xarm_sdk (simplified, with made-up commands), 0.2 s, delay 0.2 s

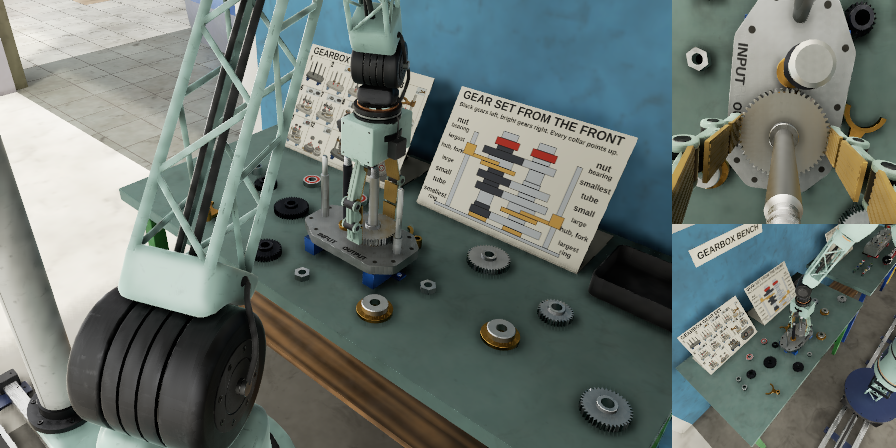R 659 275 104, 0 0 -100, 100 1 0, 100. Camera -160 -394 798, 61 57 -55, 69 -73 0
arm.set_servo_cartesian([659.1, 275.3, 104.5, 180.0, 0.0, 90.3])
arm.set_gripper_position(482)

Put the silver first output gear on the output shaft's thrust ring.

arm.set_servo_cartesian([659.4, 275.3, 93.2, 180.2, 0.1, 90.3])
arm.set_gripper_position(433)
